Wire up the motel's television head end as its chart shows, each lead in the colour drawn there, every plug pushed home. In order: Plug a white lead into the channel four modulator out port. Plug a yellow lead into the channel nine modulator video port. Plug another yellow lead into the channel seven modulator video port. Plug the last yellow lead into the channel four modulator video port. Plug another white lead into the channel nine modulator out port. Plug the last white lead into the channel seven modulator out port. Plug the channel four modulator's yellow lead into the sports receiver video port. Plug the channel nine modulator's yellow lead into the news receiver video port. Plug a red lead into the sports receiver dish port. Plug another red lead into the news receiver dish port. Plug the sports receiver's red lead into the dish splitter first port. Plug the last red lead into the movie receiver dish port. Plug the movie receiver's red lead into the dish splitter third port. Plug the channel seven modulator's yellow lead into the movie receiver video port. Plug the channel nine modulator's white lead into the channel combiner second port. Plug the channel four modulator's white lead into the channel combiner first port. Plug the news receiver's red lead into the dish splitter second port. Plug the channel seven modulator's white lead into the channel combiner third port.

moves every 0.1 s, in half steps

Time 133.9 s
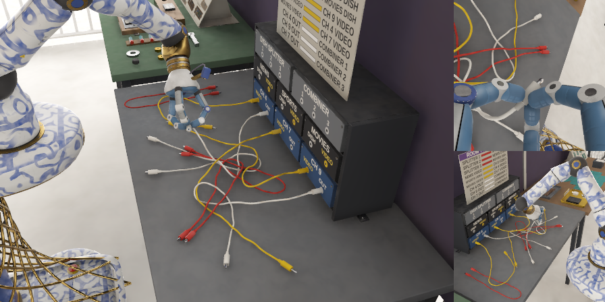C538 R477658483521567428408489463007t500486633i507504628m491508633e423569477

R542502509475456492500
R540506508474456491500t500509495i497498500m509491492
R540510508477456488500i498499500
R540514508480456488500
R539518509480456488500e513516503
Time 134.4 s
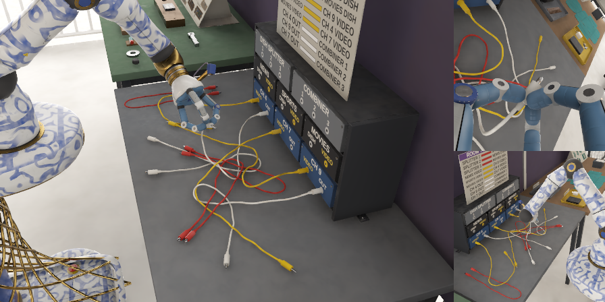C538 R489659486555547431428484432005t500487633i505503627m492509633e425571482

R539522509483454488500e515518496
R540522508485452489500i499500501m508489491e512516493
R539522506487452490500e510516487
R538526508489452493500
R538528508490450498500
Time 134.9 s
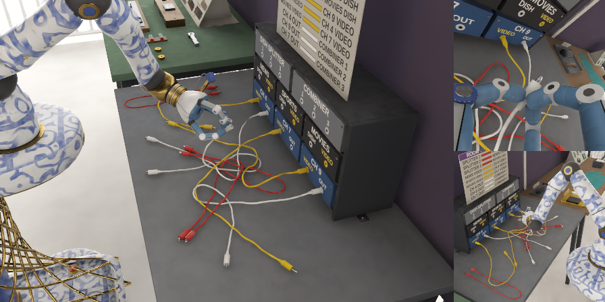C538 R501664489583532455461477411005t500487633i505502627m493509633e429576480

R540530508492448499500
R543532508493446504500
R546532508492446509500t500508494i499501502m507488491
R546534508490446513500
R553538510488444517500
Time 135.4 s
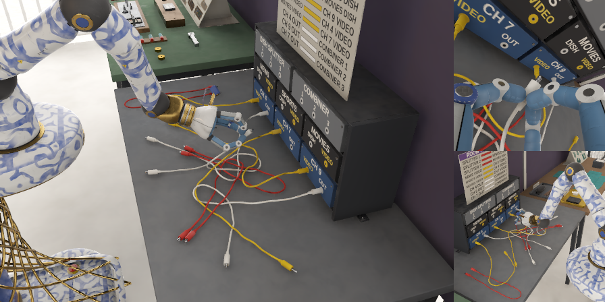C538 R513672494594534496508467406005t500487633i505503627m493509633e429579470

R557540512487444522500
R559542511485450523500
R561544511484458524500
R560544510482476523500m507487490
R553540508486492517500
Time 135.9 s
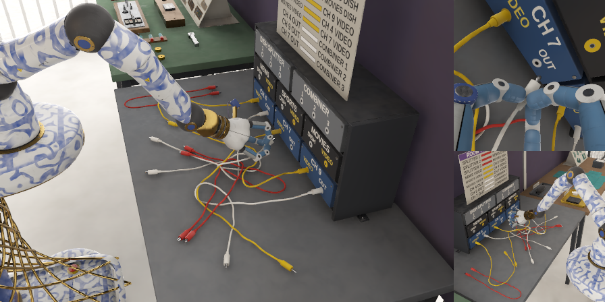C538 R529684499581554524550460423005t500487633i505503627m493509634e433587465

R542532509491498511500
R531526506
R515514503
Rt500506495i503503504m504488492
hold
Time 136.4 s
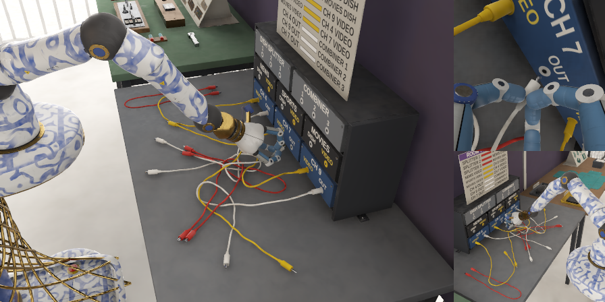C538 R536690500578558523552459425005t500486633i505503627m492509634e437593469

hold
Rm505489493
Ri500500501m505490493
hold
hold
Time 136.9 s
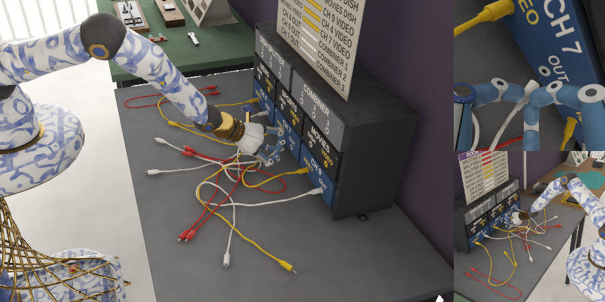C538 R536690500578558523552459425008t500486633i508505630m491508633e437593469

R506498501
R514498504i499499499
R517500504
R515502503
R513504500
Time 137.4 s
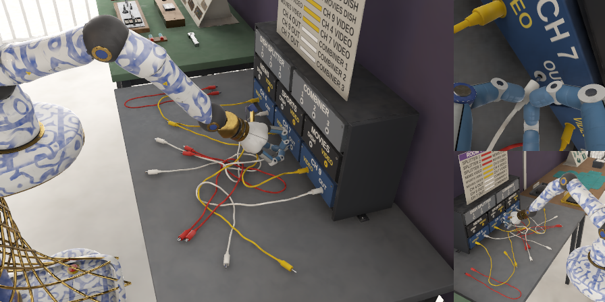C538 R539690501578558523552459425008t500485633i507505630m491508633e438595470

R509504498
R506504498
R504504499
R506504498i499499500m505491494
R506504498
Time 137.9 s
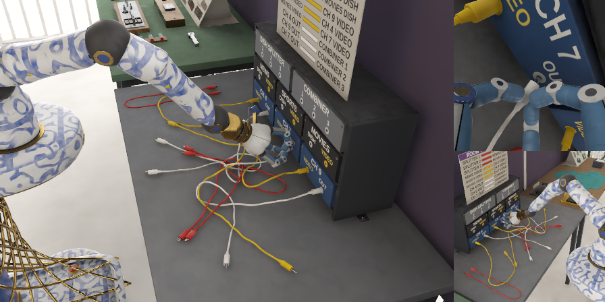C538 R541691500578558523552459425007t500485633i507504629m491508633e438597469

R506504498t500508495i498498499m506491493
R509504498t500509494i497497499m507490492
R507502502502500496500
R501498504504500486500t500510494
R499494506506500479500m508490492
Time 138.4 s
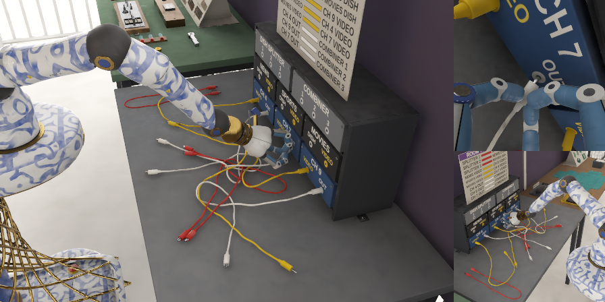C538 R542692500580555524551458425006t500485633i506503628m491507633e439599468

R501492507508500478500i499499501
R499490508506500476500
R499490508506500476500
R502490509506500476500
R502490509508500475500
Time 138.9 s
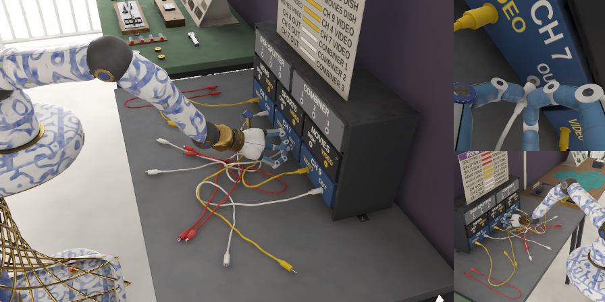C538 R541689501590536526541453422006t500485633i506502629m491508634e439604464

R502492509506500482500
R505494506
R508496506502498496500
R509496508
R509498505
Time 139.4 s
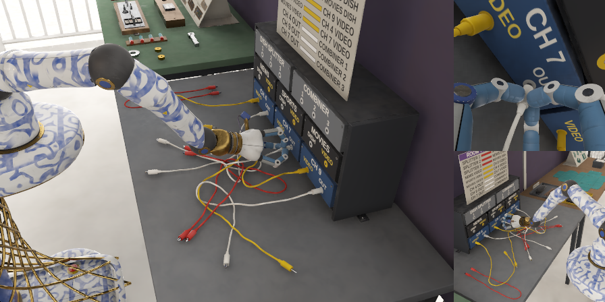C538 R541688502592528527538452421007t500486633i506502629m490509634e440607463

R509498505i498499499
hold
R507500505
hold
hold
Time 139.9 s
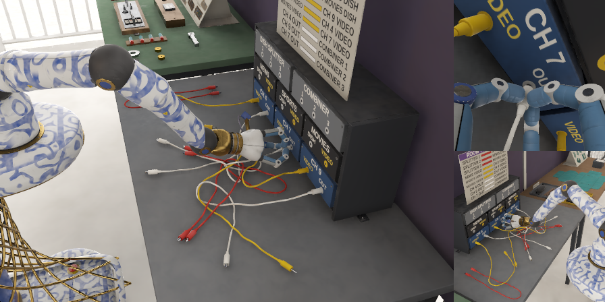C538 R542688502592528527538452421007t500486633i506502629m490509634e440608463

R504498505t500506496m507493494
R501500504t500502499i499500500m502497499
R496502501t500499500i501500500m499500500
R490504501t500498500i502501500m499501500
R487506497t500497500m498501500
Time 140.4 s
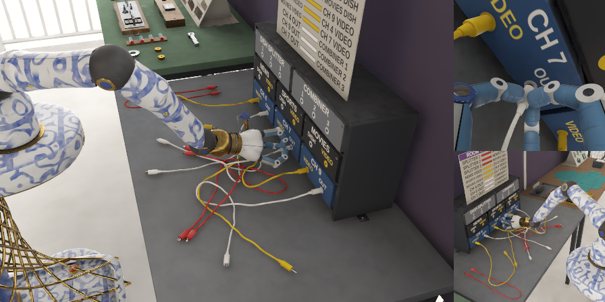C538 R541689502592528527538452421009t500485633i507503629m490510634e440608463

R486508496t500500499i501500500m500499500
R489506496t500498500i502501500m498500499
R493504498t500499500
Rt500500501i501501500
Rt500501500i501501500
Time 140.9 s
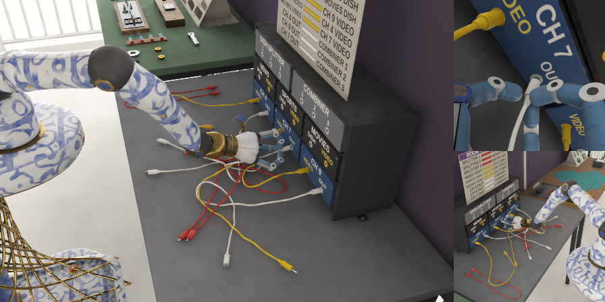C538 R539690502592528527538452421013t500483633i509504629m488510633e439608462

Rt500504500i501502504m502496500
Rt500506499i499500503m504495499
hold
Rt500505500i498499502
Rt500504500i497499502m500500499
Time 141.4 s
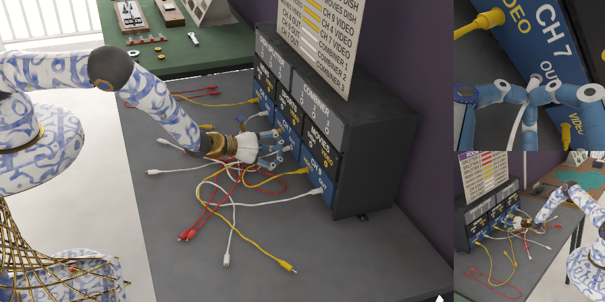C538 R538690502592528527538452421005t500489632i508503631m490506633e439608461

Rt500499500
Rt500502498i498500499m505497497
Rt500504497i497498498m508495496
Rt500505497i497499497m508495495
R504498502t500505497i496498497m508495495
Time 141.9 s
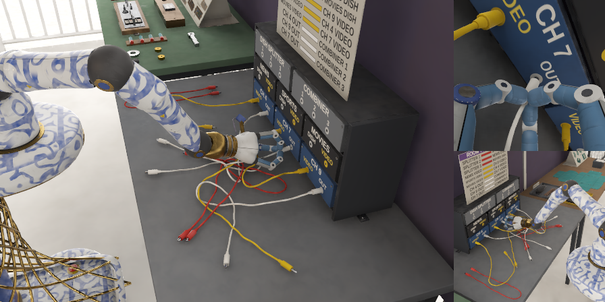C538 R538690502592528527538452421003t500490632i506503631m490506633e439607461

R507494502t500506497i495498497
R511494504t500506496i494497496m509494494
R514494504t500507496m510494493
R518496506i493496495
R521496506t500508495m511493492
